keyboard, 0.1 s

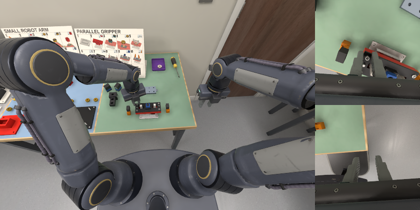R 221 498 313, 0 100 0, 100 0 7, 32. L -118 592 382, 0 100 0, 92 0 40, 16. Base. Head -4 58. Camera 670, 0 85 53, 100 0 0

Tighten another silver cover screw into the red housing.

L> a1 f1 s1 q13
